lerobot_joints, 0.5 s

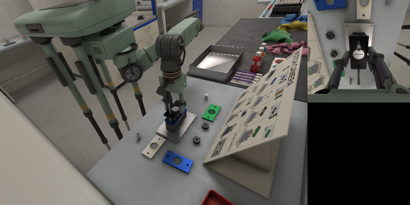R joints -51 109 66 132 60 94 12, 515 -114 108, 0 0 -100, -99 14 0, 47. Torso joints 612. Base. Camera 722 -529 532, -46 62 -64, 86 48 -16
{"j1.pos": -50.9, "j2.pos": 108.9, "j3.pos": 65.7, "j4.pos": 132.3, "j5.pos": 59.8, "j6.pos": 94.2, "j7.pos": 11.5, "grip.pos": 39, "t1.pos": 612.1, "forward.pos": 0.0, "left.pos": 0.0, "turn_left.pos": 0.0}

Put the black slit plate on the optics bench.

{"j1.pos": -50.9, "j2.pos": 113.1, "j3.pos": 57.1, "j4.pos": 124.5, "j5.pos": 51.9, "j6.pos": 101.0, "j7.pos": 13.7, "grip.pos": 32, "t1.pos": 612.2, "forward.pos": -0.1, "left.pos": 0.0, "turn_left.pos": 0.0}
